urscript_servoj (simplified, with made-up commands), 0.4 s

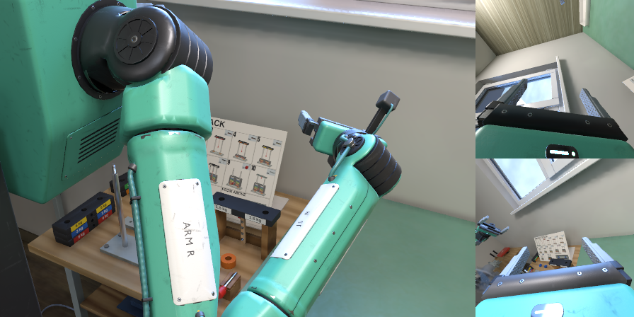R joints -39 24 48 136 -76 53 -32, 369 -399 522, 84 52 -17, 45 -83 -33, 110. L joints 57 60 -70 125 -18 9 -24, 518 76 607, 33 -94 2, 39 12 -91, 110. Torso joints 913. Base. Camera -443 -647 920, 77 42 -48, 48 -88 -1
right: servoj([-0.6720, 0.4191, 0.8426, 2.3790, -1.3209, 0.9309, -0.5540])
right: rq_move(0)
left: servoj([0.9933, 1.0532, -1.2249, 2.1790, -0.3138, 0.1586, -0.4263])
left: rq_move(0)
set_torso([0.913])
set_base([0.000, 0.000, 0.0000])

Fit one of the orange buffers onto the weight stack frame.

right: servoj([-0.6715, 0.4190, 0.8416, 2.3785, -1.3217, 0.9304, -0.5540])
left: servoj([0.7025, 1.1014, -1.0461, 2.2359, -0.0673, -0.0713, -0.2186])
